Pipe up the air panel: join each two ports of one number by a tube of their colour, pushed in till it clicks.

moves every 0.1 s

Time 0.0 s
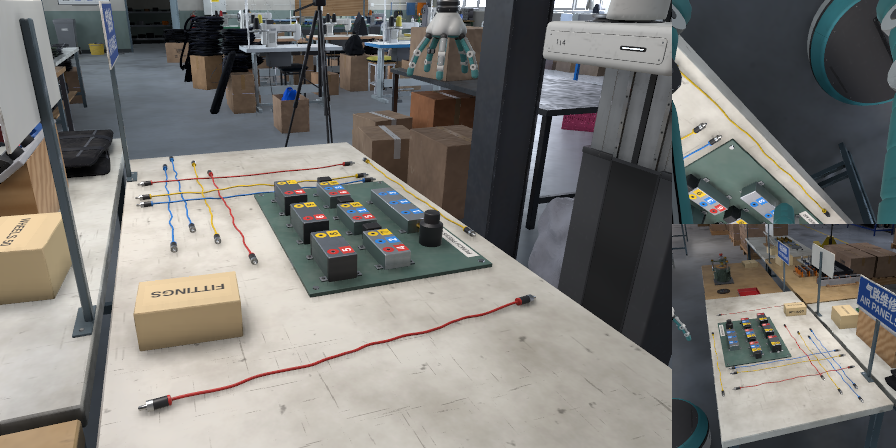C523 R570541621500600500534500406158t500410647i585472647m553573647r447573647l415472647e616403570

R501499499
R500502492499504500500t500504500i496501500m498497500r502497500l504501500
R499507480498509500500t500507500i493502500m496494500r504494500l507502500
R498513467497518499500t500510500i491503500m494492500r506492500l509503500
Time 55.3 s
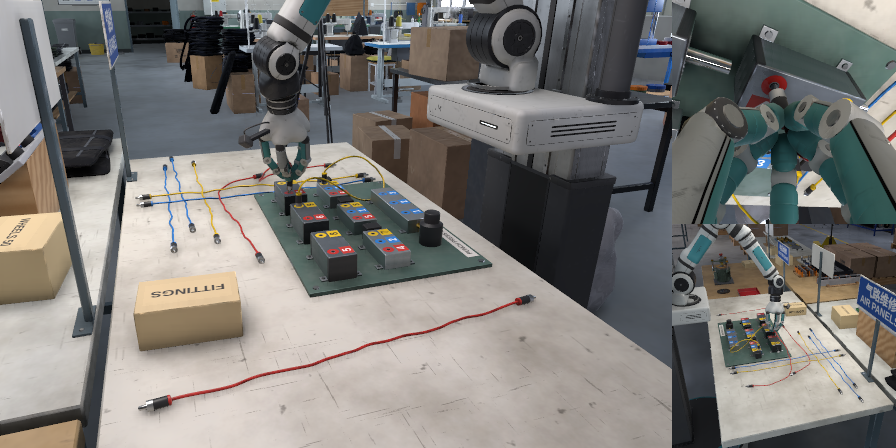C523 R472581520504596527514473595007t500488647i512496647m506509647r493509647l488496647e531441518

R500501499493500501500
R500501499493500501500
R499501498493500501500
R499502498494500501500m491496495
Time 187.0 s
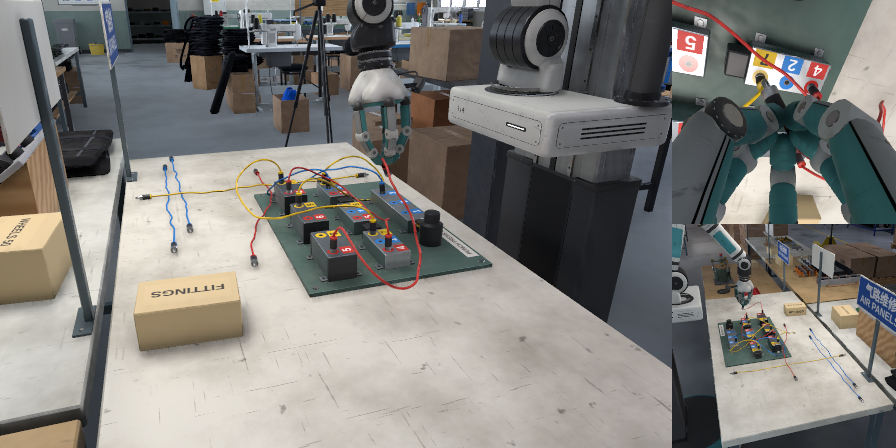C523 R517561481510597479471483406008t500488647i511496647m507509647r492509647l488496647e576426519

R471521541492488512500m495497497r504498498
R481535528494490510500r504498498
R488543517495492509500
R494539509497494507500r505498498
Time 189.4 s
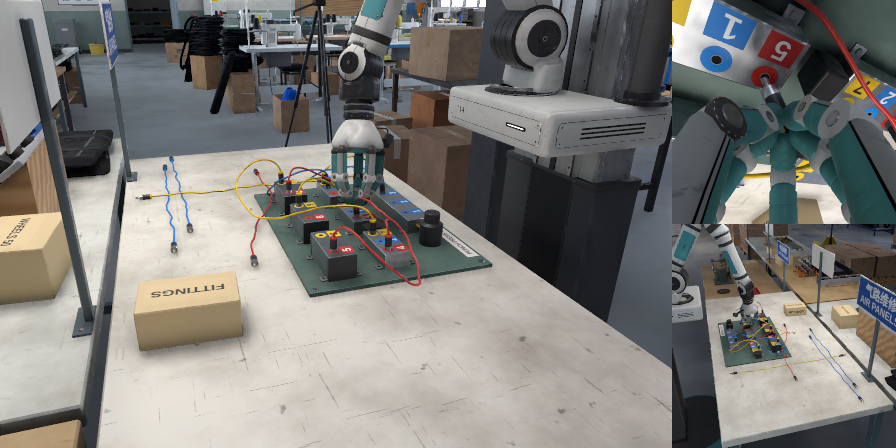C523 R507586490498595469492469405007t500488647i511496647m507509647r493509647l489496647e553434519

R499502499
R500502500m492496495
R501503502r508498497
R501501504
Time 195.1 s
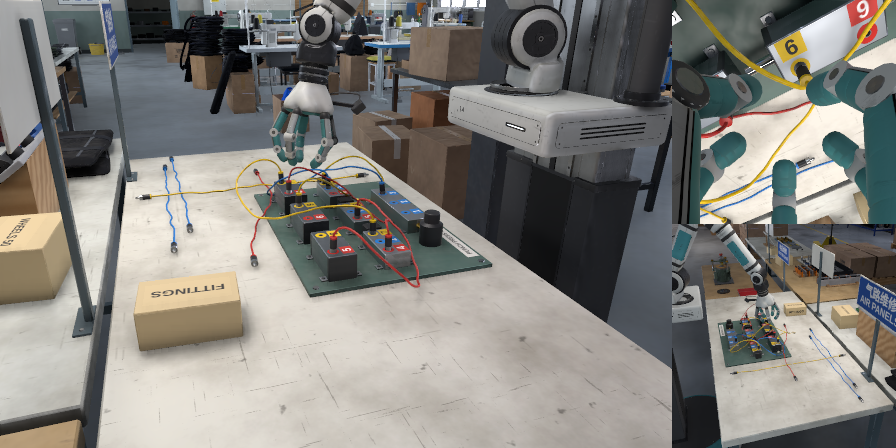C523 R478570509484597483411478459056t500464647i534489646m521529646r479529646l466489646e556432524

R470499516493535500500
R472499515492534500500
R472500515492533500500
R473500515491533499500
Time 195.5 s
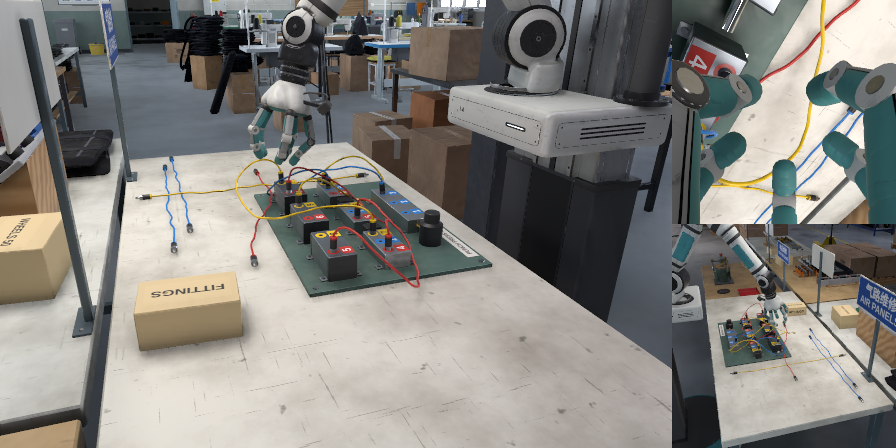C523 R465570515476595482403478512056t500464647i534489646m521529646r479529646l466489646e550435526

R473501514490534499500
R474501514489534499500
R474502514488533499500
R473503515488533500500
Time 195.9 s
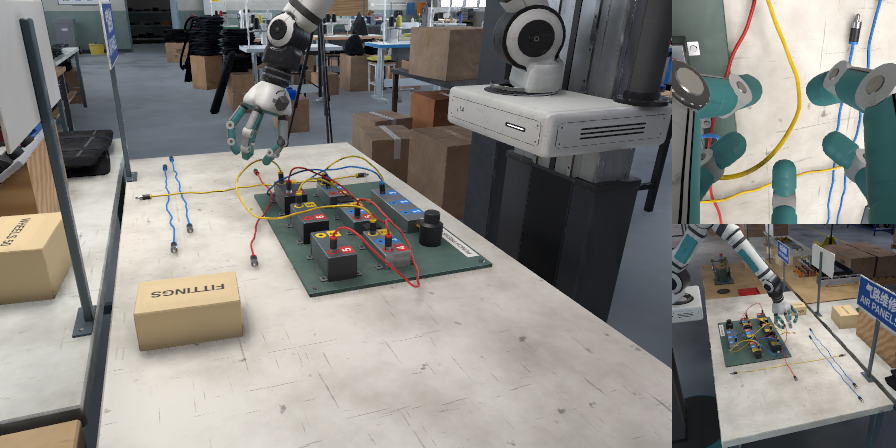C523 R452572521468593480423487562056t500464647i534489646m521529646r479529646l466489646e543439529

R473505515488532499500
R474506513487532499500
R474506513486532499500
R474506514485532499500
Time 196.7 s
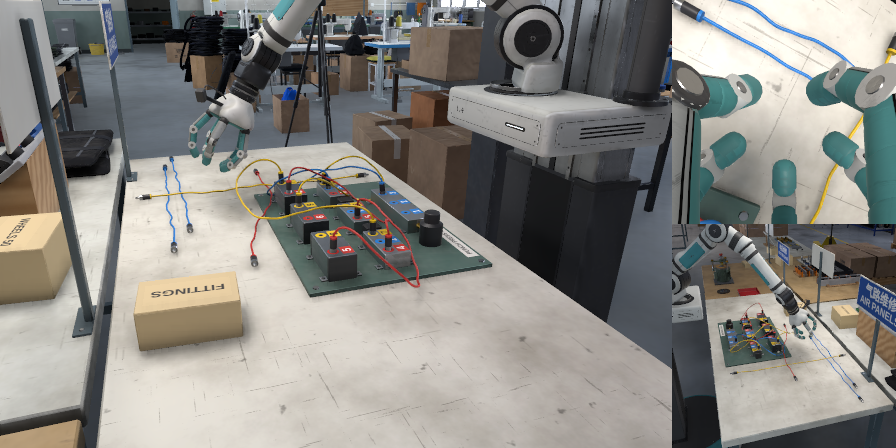C523 R426578533454586478509530595056t500464647i534489646m521529646r479529646l466489646e529452536

R471508515483530498500
R469508516482530499500
R466509517481529499500
R464510519481529498500
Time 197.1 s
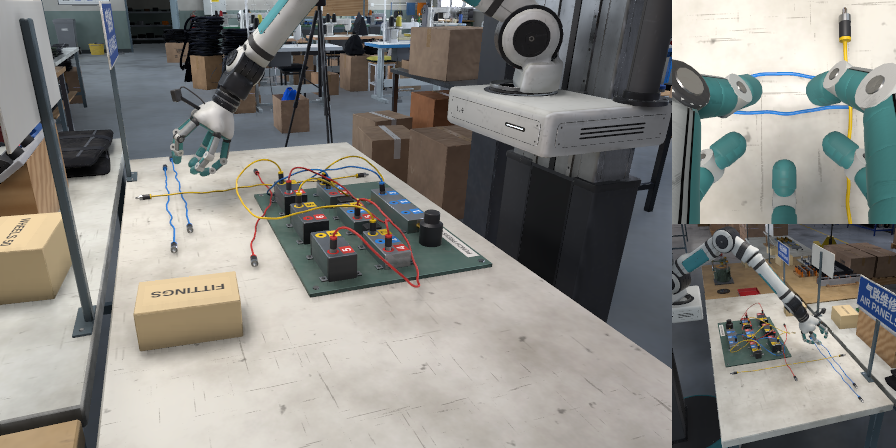C523 R411583540447581477550553569056t500464647i534489646m521529646r479529646l466489646e521462540

R462511520480528498500
R461511520481526498500
R466509517485520499500
R475507512490513500500
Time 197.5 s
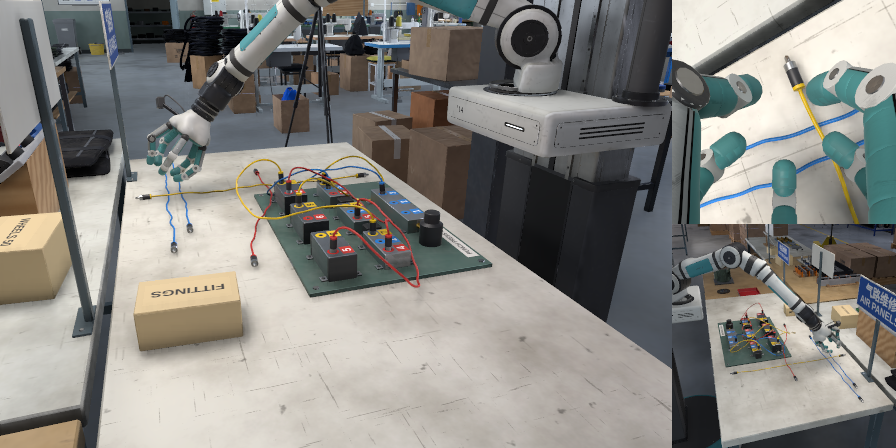C523 R395588548441577476570563533056t500464647i534489646m521529646r479529646l466489646e513478544

R487503506495507500500
R497499502
hold
hold
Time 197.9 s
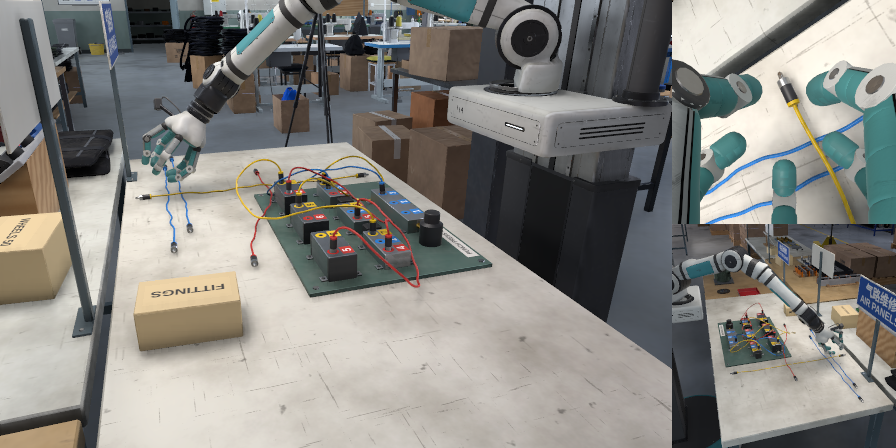C523 R393588549441577476571564528056t500464647i534489646m521529646r479529646l466489646e512482545

hold
hold
hold
R501498499
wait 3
R494510496500502500500t500504500i497501500m498498500r501498500l503501500
R487521493500504500500t500507500i494502500m496495500r504495500l506502500
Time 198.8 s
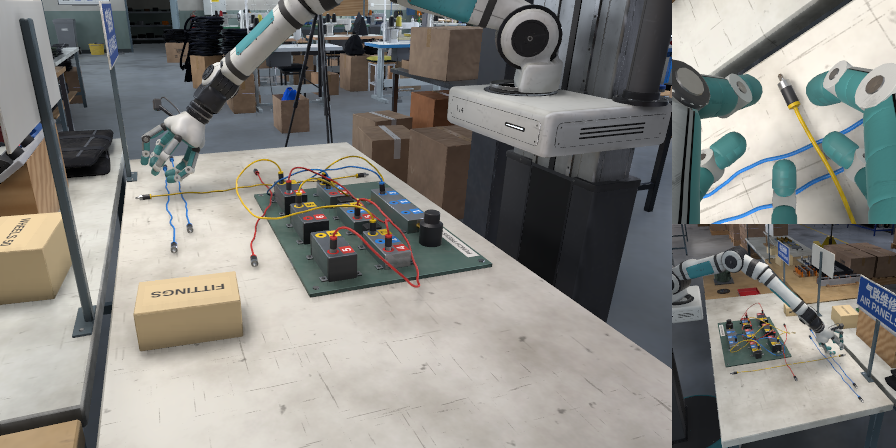C523 R391590548440577477572564527055t500465647i534489646m521529646r479529646l467489646e511484545

R487524492500504500500t500510500i491503500m494492500r505492500l509503500
R491518495t500505500i495501500m497496500r502496500l504501500
R497514498500501501500t500504500i495501500m497496500r503496500l504501500
R500512499t500504498i495502498m497495498r503496498l505501498
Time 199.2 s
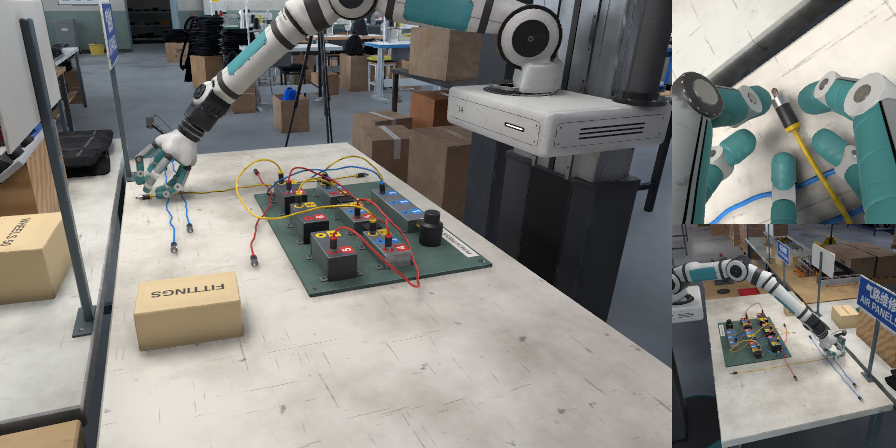C523 R387599546440577479573564525039t500473647i527491647m516523647r483523646l473491646e508493543

R501507500t500517492i478507488m486481488r514481488l522507488
R503504500t500502500i498501500m499499500r501500500l501500500
R503502501t500501502i500500503m500501503r501501503l499500503
R503500501t500500504i503499506m502503506r499503506l497499506
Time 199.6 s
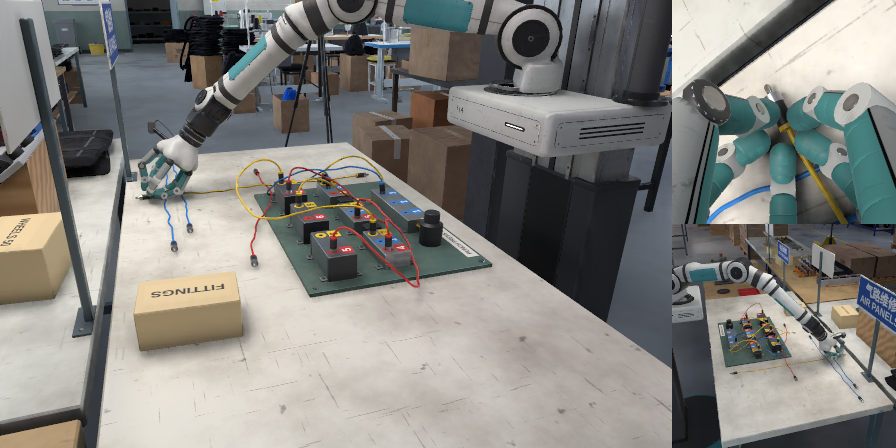C523 R387601546439577479572564525020t500480645i518494644m509513643r489514643l481494644e507495543

R504502501t500507502i495501503m499498504r502498504l505502503
Rt500509500i491503500m496495502r504496502l510503500
R503502500t500505500i494502500m497498501r503498501l505502500
R503503500t500503500i495502499m496498500r505497500l505502499
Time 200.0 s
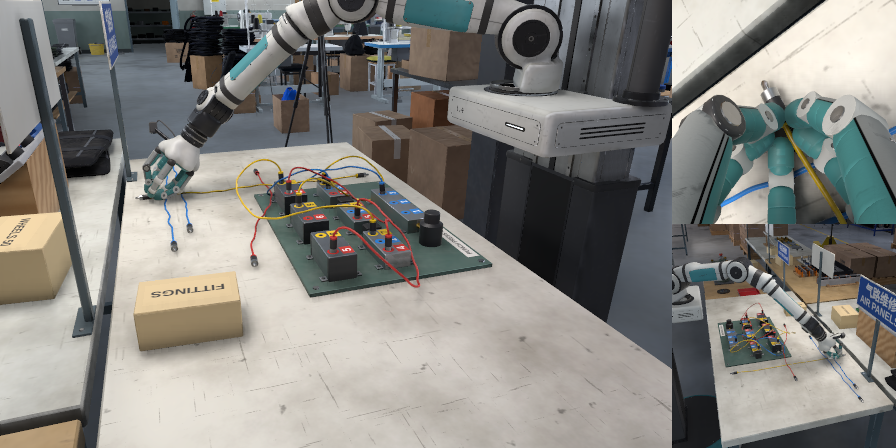C523 R388602546439577479573564525010t500488646i513496647m509510647r490510647l487496647e508494543

Rt500515491i479507486m486484486r514484486l521507486
R502501501t500526481i465512469m477472470r523472470l535512470
Rt500499501i500501501m499501501r502501501l501501501
Rt500498501i499500500m500501500r501501500l500500501
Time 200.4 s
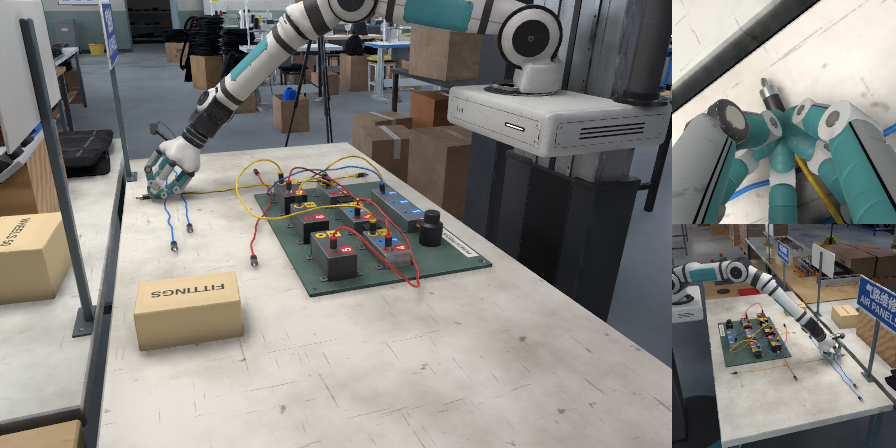C523 R388602546439577479572564525002t500492645i509497645m505507645r493507645l491497645e508494544

R502498500t500502499i494502497m497496497r504496497l505502497
R502495500t500500501i499501499m500501500r501500500l501501499
R501492500t500500501i499501500l501501500
R501489500r502500501
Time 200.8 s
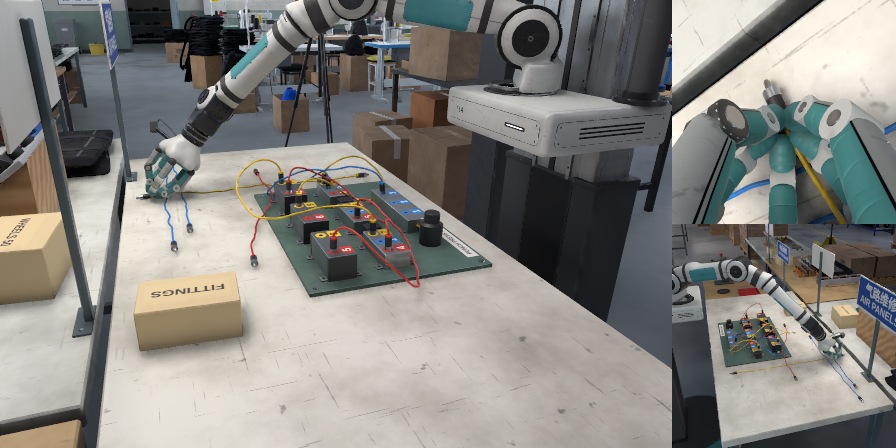C523 R388601546439577479573564525008t500489647i512496647m508509647r492510647l488496647e508493544

R501486500t500500499m498499500
R501482500
R502480500m496498499r503498499
R502480499t500501500r503498498
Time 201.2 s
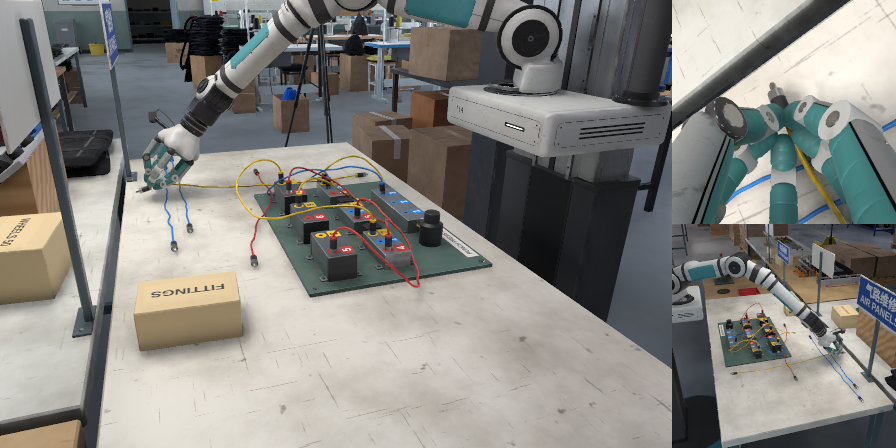C523 R388594547439577479572564525009t500488647i512496648m508510648r492510648l488496648e509488543

R501486499m496498498r504497498
Rm496498498
R501499500m495498497r504497497
Rm495497497r504497497
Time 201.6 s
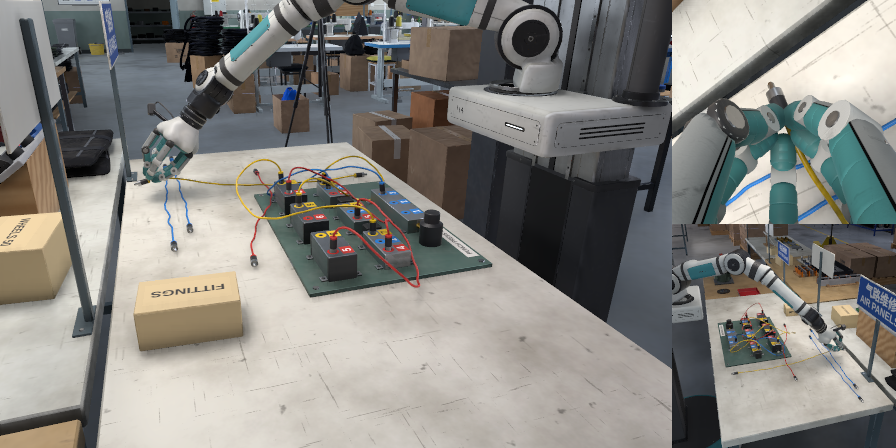C523 R388591546439577479573564525008t500489647i512496648m508509648r492510648l488496648e510486543

R501497500r505497497
R501486500502499500500m495497497r505497497
R501473500505497499500m494497497
R502456499508494499500
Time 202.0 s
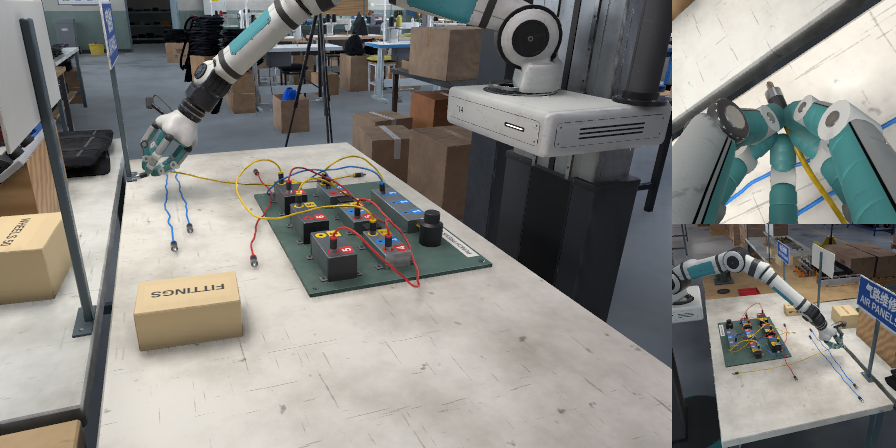C523 R388585547440578480572563528007t500489647i512496648m508509647r493509647l488496648e511482542

R505446498510491499500
R517446494512489498500m494497497r506497497
R531454489514488497500
R545470485515486496500r506496496
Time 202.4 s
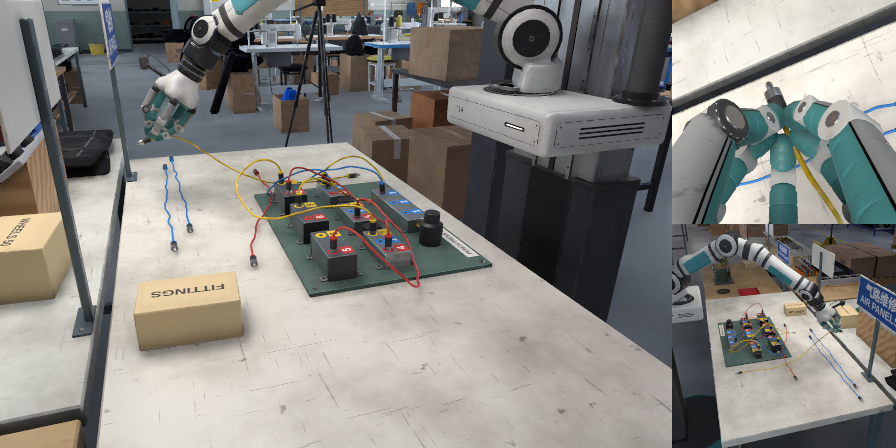C523 R396563544444582486567554550007t500489647i512496648m507509647r493509647l488496648e520464539

R554487482516485495500m493497496
R557496480516483495500r507496496
R558499480517482494500
R558500481517482493500
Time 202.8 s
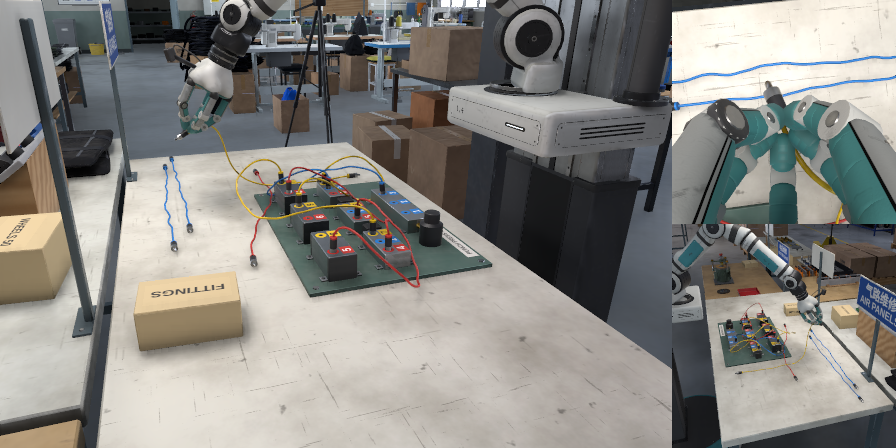C523 R420560537452588494554534577007t500489647i512496648m507509647r493509647l488496648e534447532

R558500481516481493500m493497497
R558500480516480492500
R559500480516480491500m492497497
R559500481515480490500r507497496
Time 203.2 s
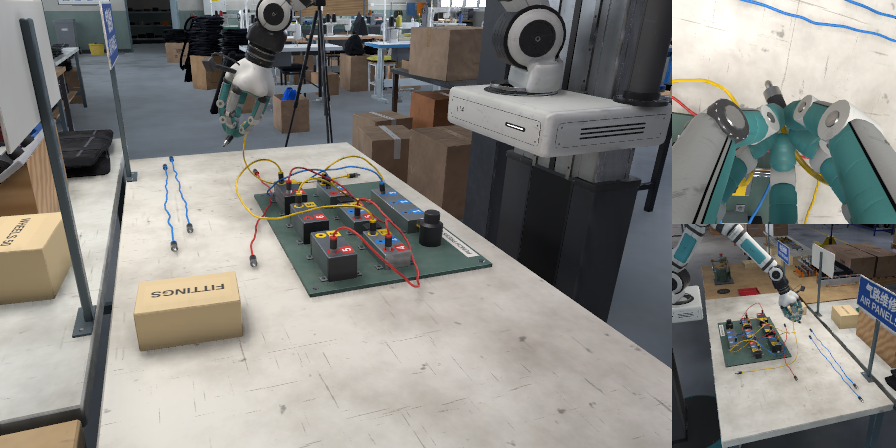C523 R446560529462592504530508595006t500489647i512496648m507508647r493509647l488496648e548436526

R558500481514480490500r508497496
R558500481514480490500
R558500481513480490500m493498496
R558501481511482489500
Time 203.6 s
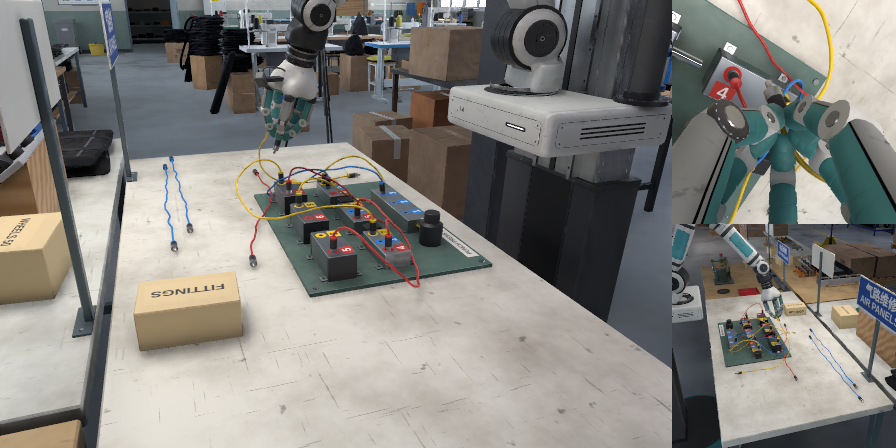C523 R472560521472595515499484599006t500489647i512496648m506508647r493509647l488496648e562430522

R558502481510483489500r509497496
R556508481509483490500
R553517483508485490500
R539533488507487491500m492497497
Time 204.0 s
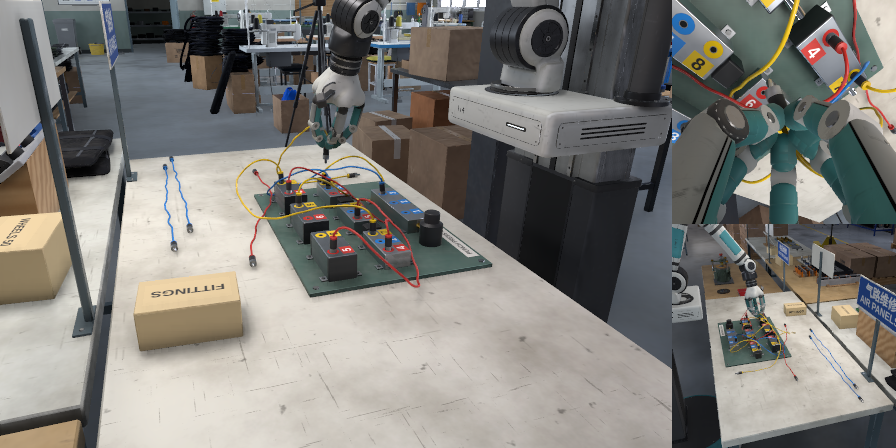C523 R496564514481595523472472592007t500489647i512496648m507509646r493509647l488496648e572427520

R524545493506489492500
R511541497504492494500r509496496
R503529499502495496500m492497496
R501515500
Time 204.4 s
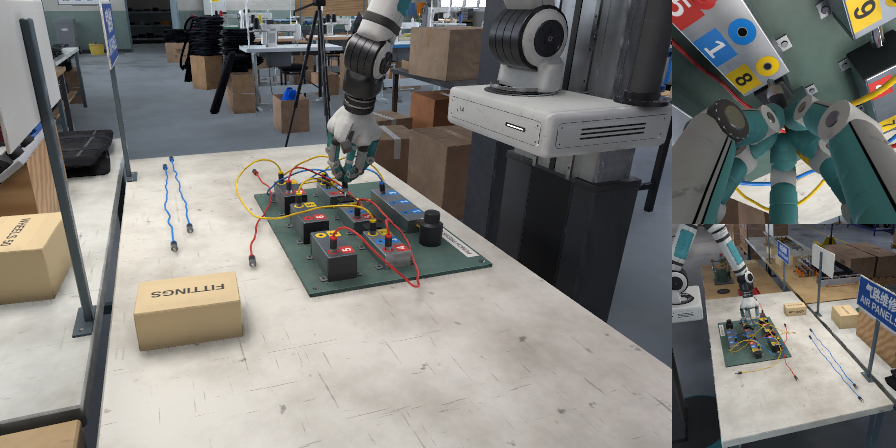C523 R503580512486595528458469585006t500489647i512496648m507509647r493509647l488496648e558432513

R501504501
Rm491498496
hold
hold
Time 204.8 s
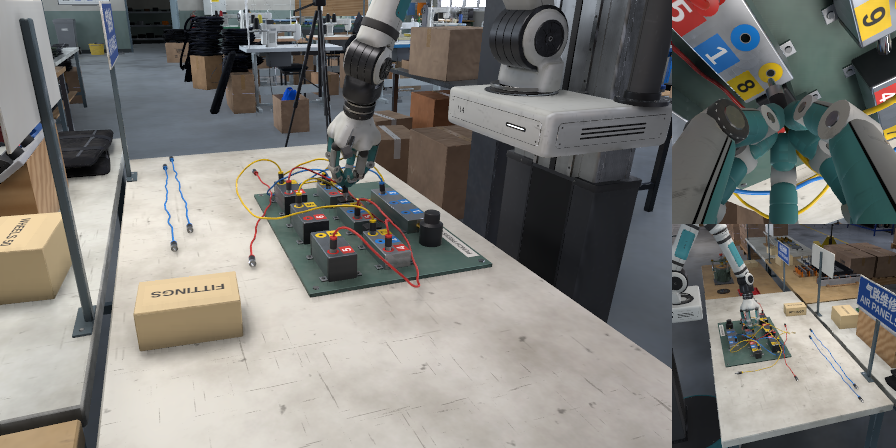C523 R503582512486595528457469585006t500489647i512496648m507509647r493509647l488496648e557433512

hold
R500499502
Rr510496495
R500500502
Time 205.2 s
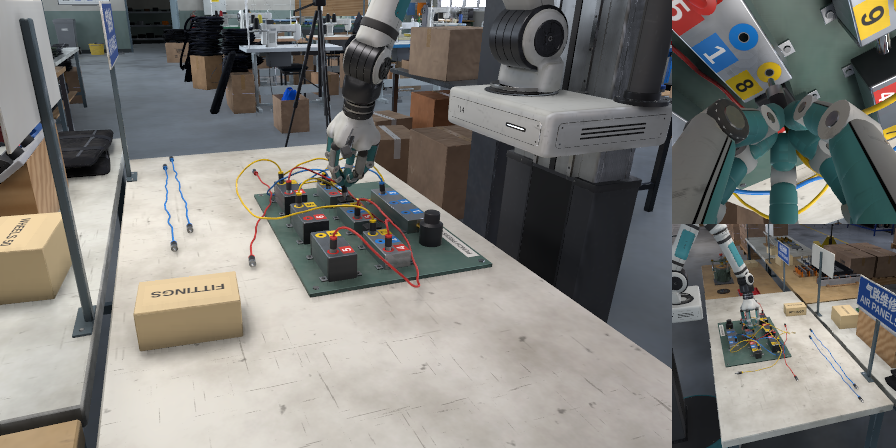C523 R503582512486595528457469585006t500489647i512496648m507509647r493509647l488496648e557433513

hold
hold
hold
R501501500
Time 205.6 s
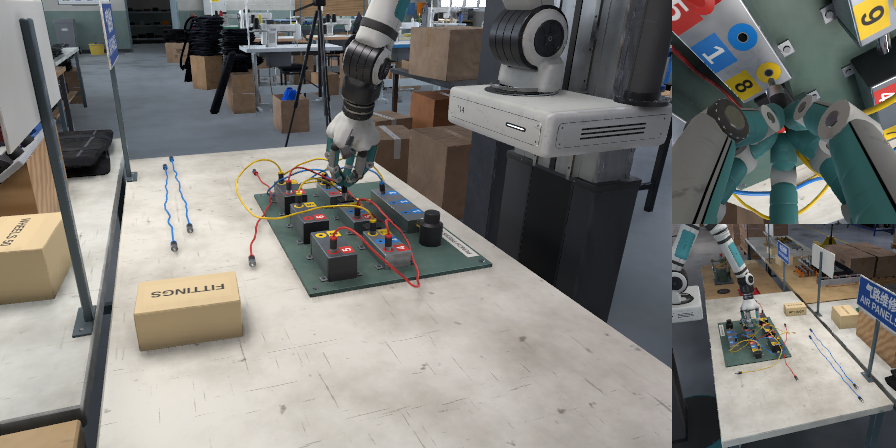C523 R502582512486595528458469585006t500489647i512496648m507509647r493509647l488496648e557433513

R500503499
R500504500
R501503503m490498496
R501503504
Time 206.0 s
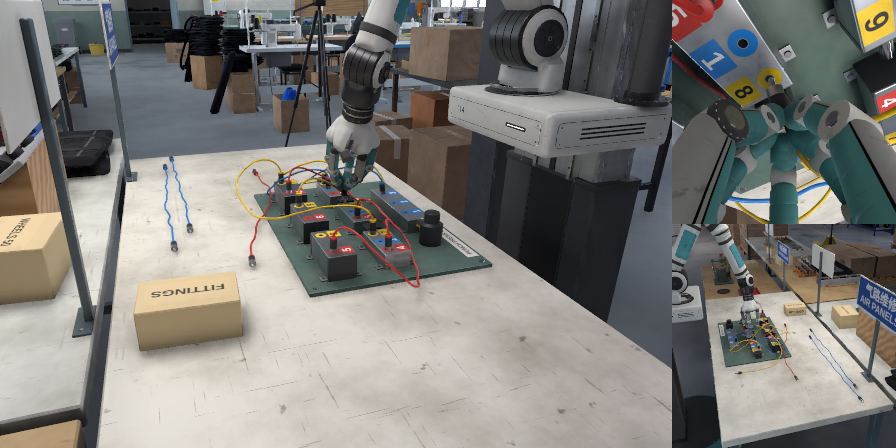C523 R502584512486595528457469585006t500489647i512496648m507509647r493509647l488496648e555434512

R501503504
R501503504
R501503504
R501502502
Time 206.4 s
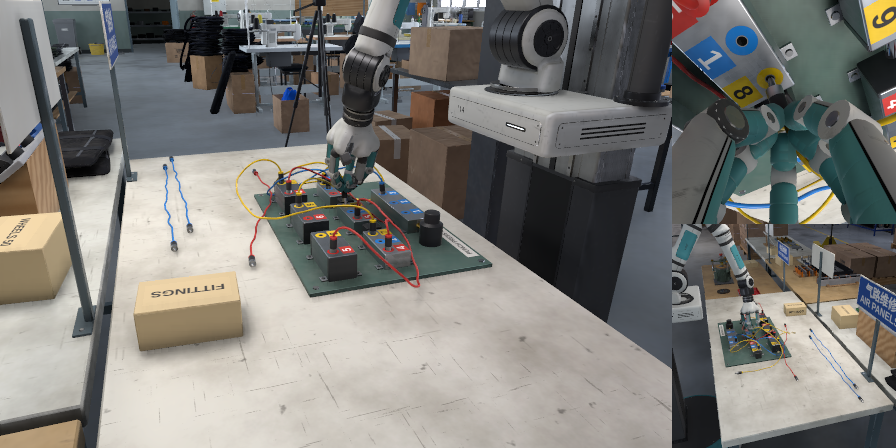C523 R502585513486595528457469585006t500489647i512496648m506509647r493509647l488496648e554434512

R501502500m490498495r510496494
R502501497
R502499495
R502499496
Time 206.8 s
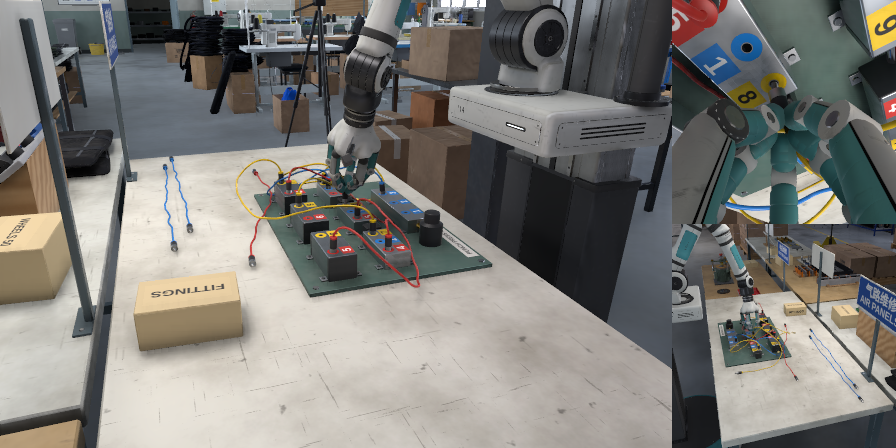C523 R503585512486595528458469585006t500489647i512496648m506509646r493509646l488496648e554435511

hold
hold
Rm491498496
hold
R501500500498499499500
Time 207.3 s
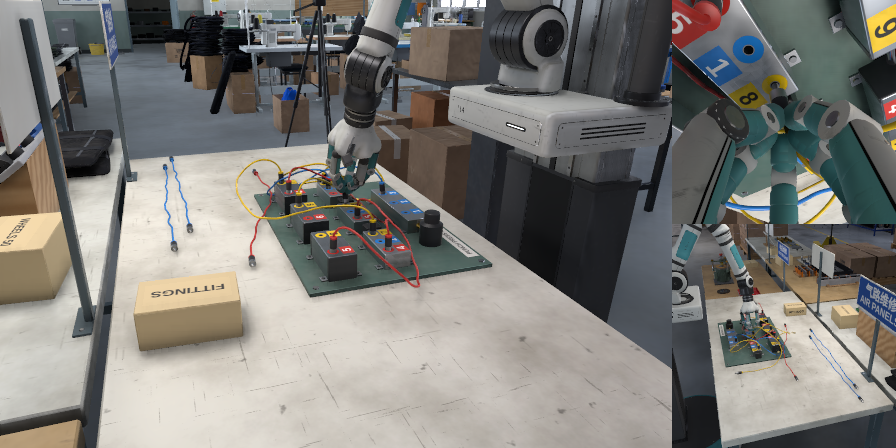C523 R503585511486595528457469585006t500489647i512496648m506509646r493509646l488496648e554435511

R500500500496499498500m491498497
R500500500495500497500r511496495
R500501499494500497500
R500501499493500497500
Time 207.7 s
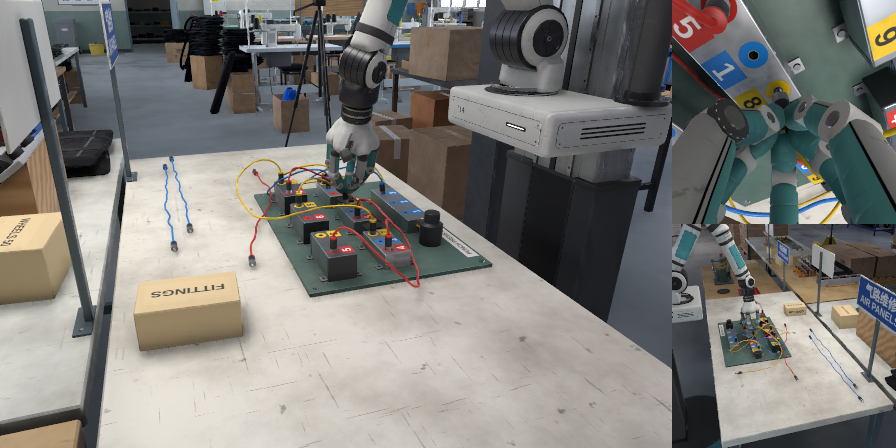C523 R503585510490597520456478587006t500489647i512496648m506509646r493509646l488496648e554434513

R500501499493500497500
R500501499494500497500
R500502500496500498500
R501505501497500499500r511496495
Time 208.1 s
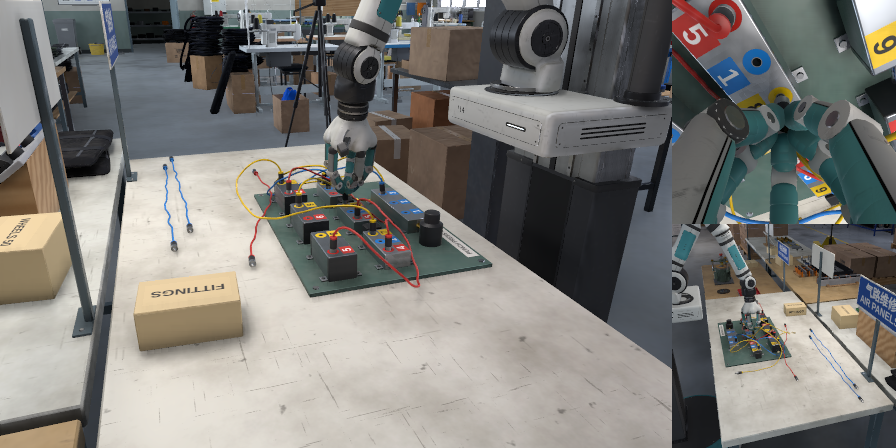C523 R503585510493599513455485588006t500489647i512496648m506508646r494509646l488496648e554434515

R502507501
R502508501m491498497r511496496
R501510501
R502511501
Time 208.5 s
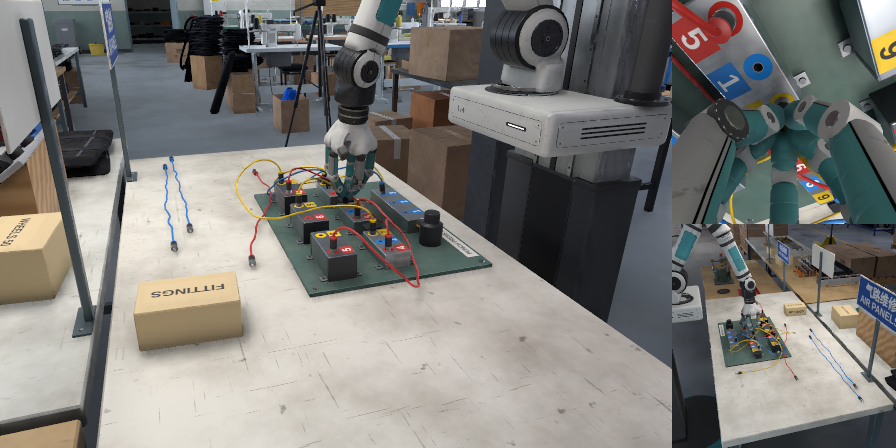C523 R503587510493599512455486588004t500489647i512496648m506507646r494508646l488496648e552435515

R502511501r510497496
Rm492499498r510497496
Rm492500498
Rr509498497
hold
Rm492500499
R501506500
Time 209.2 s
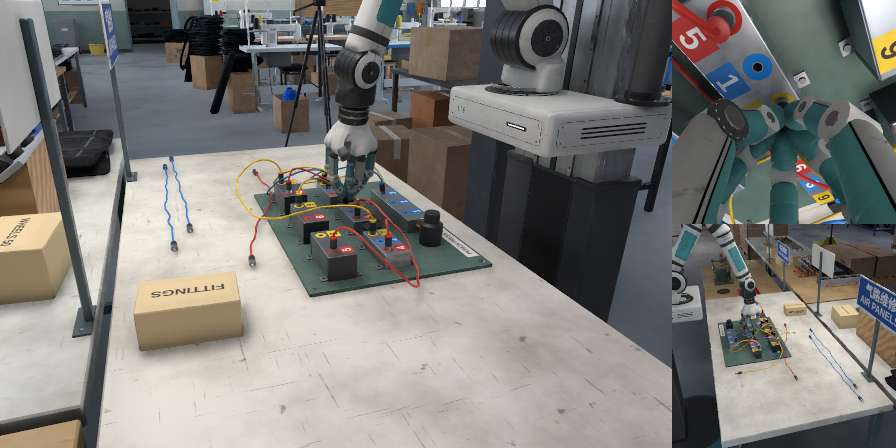C523 R503588510493599512455486588005t500488647i512496648m506508646r494508646l488496648e552435515

R501502500m492501499r509499497
R501499500
R500496500t500500499i499500499m493501498r508499496l501501499
R500496501t500496499i503499499m495504498r506502496l497499499
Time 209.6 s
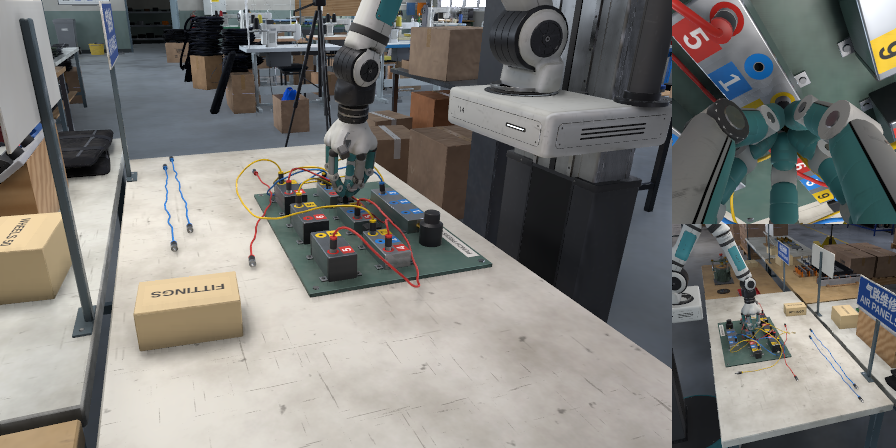C523 R503586510494599512455486588006t500488647i512496648m506509647r494509647l488496648e553434515

R500498501t500493499i506498499m498508498r503506496l494498499
Rt500490500i509497499m502512498r500510496l491497499
Rt500489500i511497500m505515498r498513497l489497500
Rt500489500i511496500m507518498r495516498l489496500
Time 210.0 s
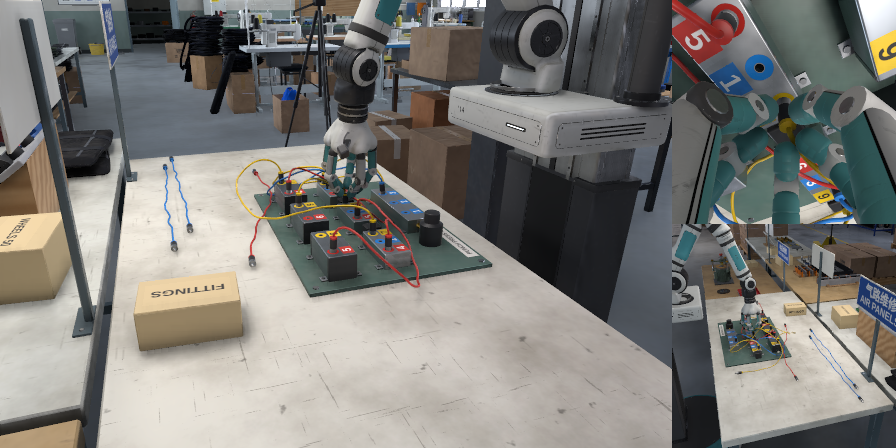C523 R503586509494599512455487588023t500478646i520493646m509517645r492516643l480493646e553434515

Rt500489500i512496500m510519499r491517499l489496500
Rt500489500i511496500m512515500r488515501l489496500
Rm508503502r491505503
Rm504497503r495499504
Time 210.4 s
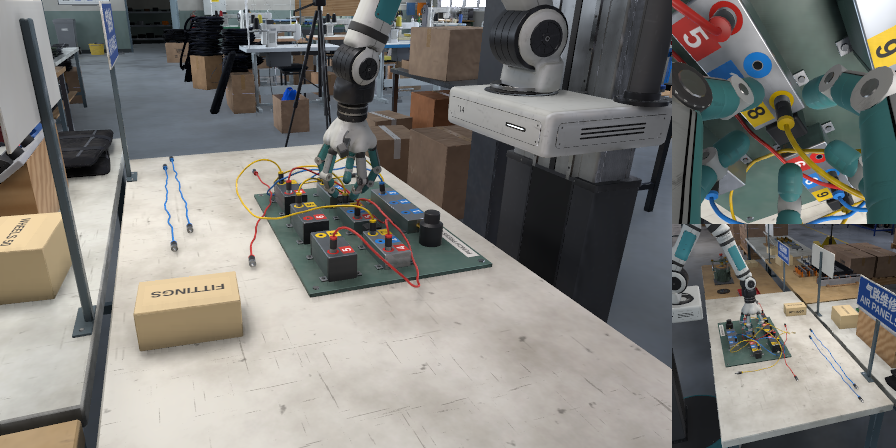C523 R503586510494599512455486588059t500465646i532489646m520534644r481533644l468489646e553434515

R501499501m501495502
R501496501i501500500r500497501l499500500
R501491501
R501482502500498499500r500499500
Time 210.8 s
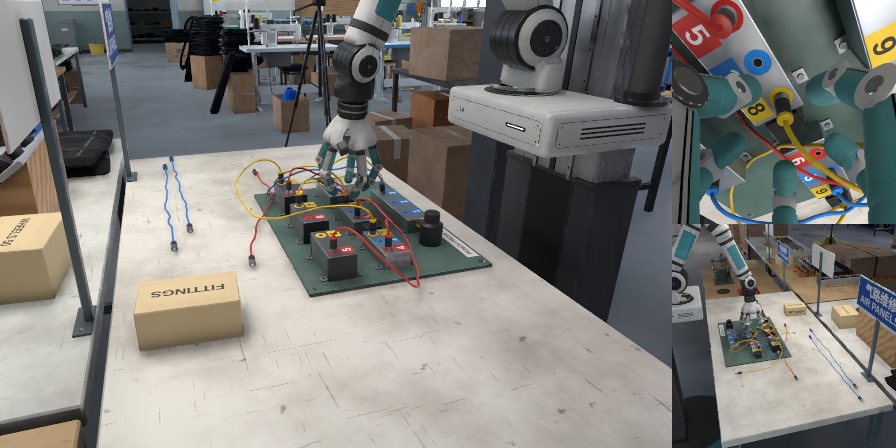C523 R503584510494599512455486588057t500464646i534489647m522530646r479530646l466489646e555433516

R501473506501496497500
R499470522501490492500
R497472538500484488500
R497482549499480485500
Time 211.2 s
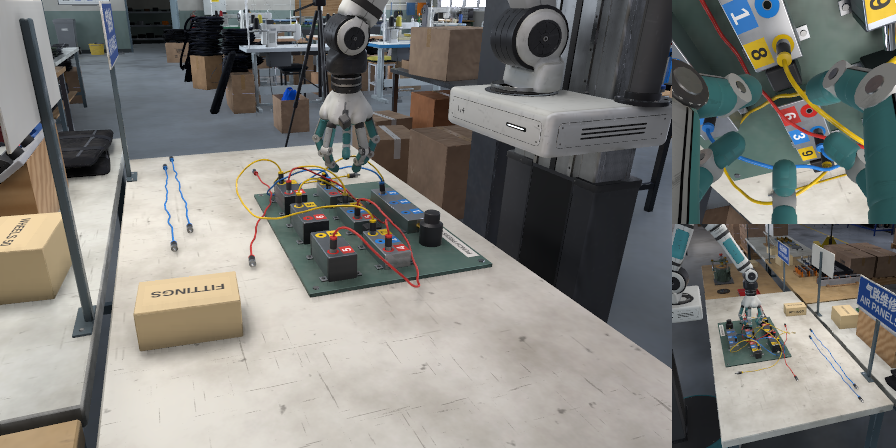C523 R502572518502599512441491580057t500464646i534489647m521530646r479529646l466489647e562430521

R497493554498477483500
R496499556497474481500
R496500557496473480500
R496501558494473480500
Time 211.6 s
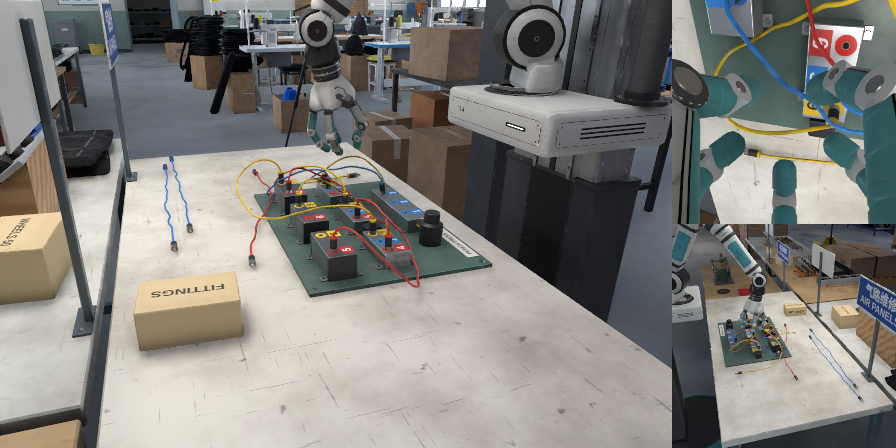C523 R501570542525596513416515552057t500464646i534489647m521530646r479529646l466489647e553434530

R496502558492473480500
R497508557490473480500
R497515557489474480500
R497525555488477481500
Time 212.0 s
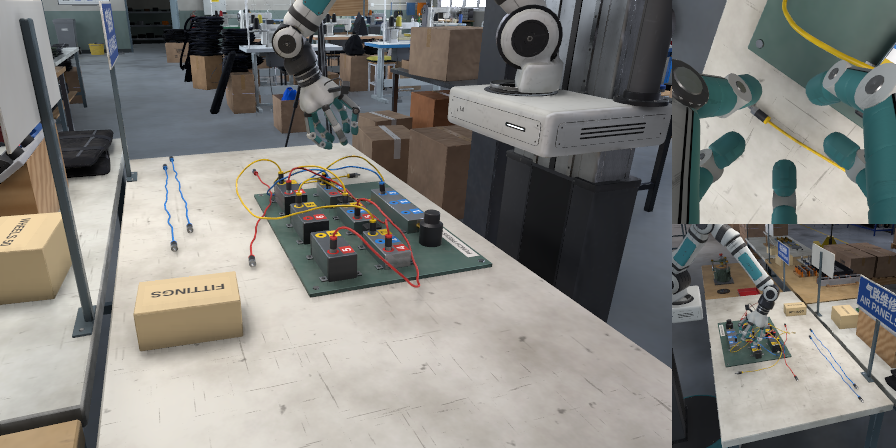C523 R499573568548587513412547512057t500464646i534489647m521530646r479529646l466489647e537445541

R498535550489480483500
R499535539491484487500
R500528526494490492500
R500518514498495496500
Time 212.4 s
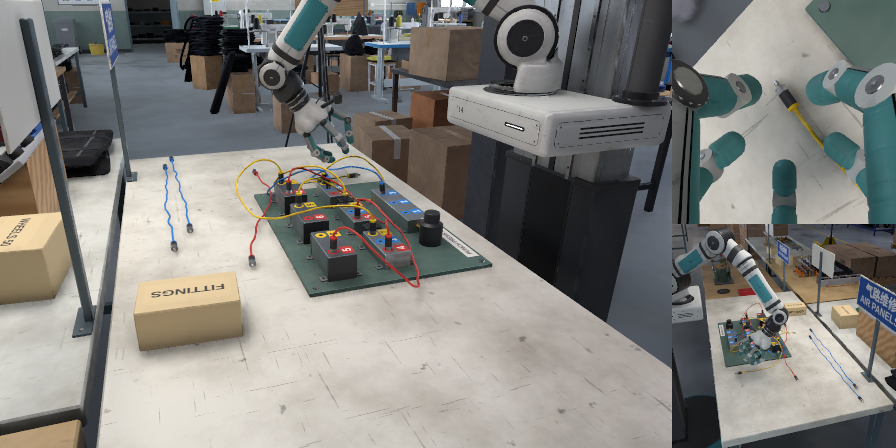C523 R498586585562577513424563484057t500464646i534489647m521530646r479529647l466489647e524463552

R501507505
hold
hold
hold
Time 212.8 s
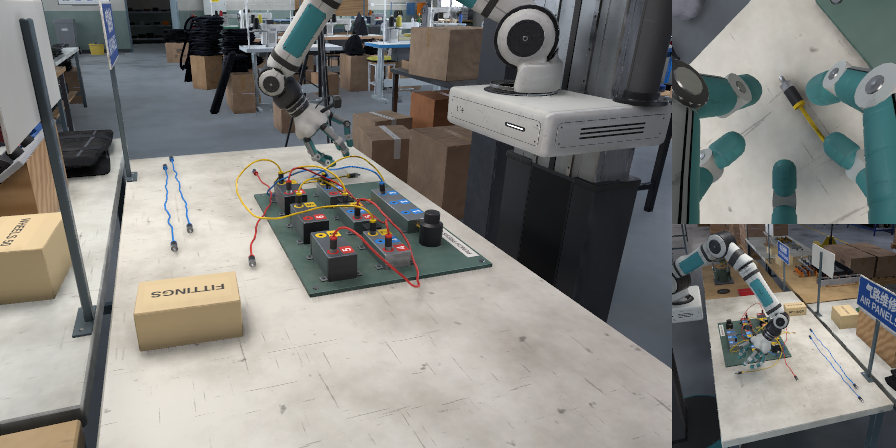C523 R498588586563577514425564483057t500464646i534489647m521530646r479529647l466489647e523465553

hold
hold
R501500499
hold
R501499499
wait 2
R509511500500496500500t500501500i498501500m499499500r501498500l502501500
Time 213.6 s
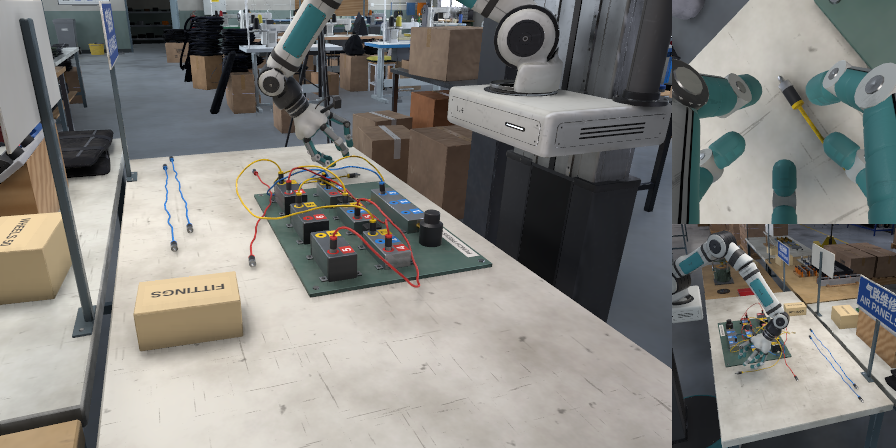C523 R498589586562577515425564483056t500464646i534489647m521530646r479529647l466489647e523465553

R515522501500492500500t500505500i495502500m497496500r503495500l505502500
R514522502500493500500t500508500i492503500m495494500r505493500l508503500
R509518501t500510500i495501500m494492500r503496500l505501500
R505515500500499500500t500504500i495501500m498497500r503496500l505501500
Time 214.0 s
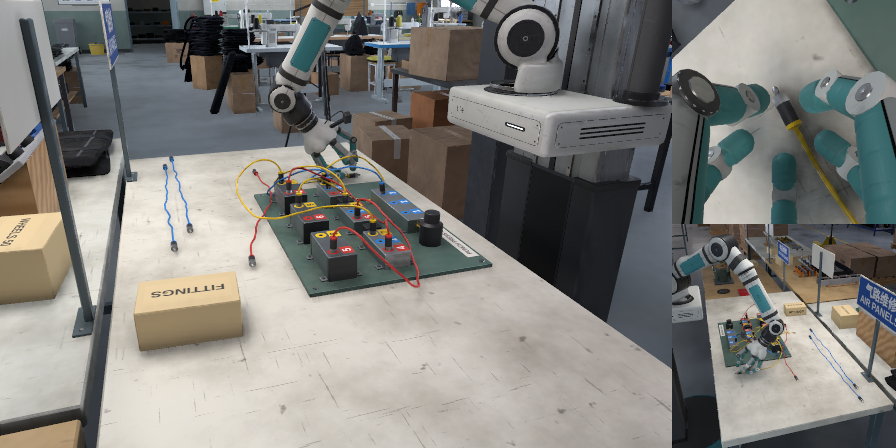C523 R503599587561576520427565477041t500473646i528491647m517523646r483524647l472491647e521468553

R503512500t500505500i494502500m498496500r503495500l506502500
R501507500t500506500i492503500m497495500r505493500l508503500
R500504499t500509500i490504500m494494501r506493501l510504500
R500503499t500511500i489504500m493494501r507493501l511504500
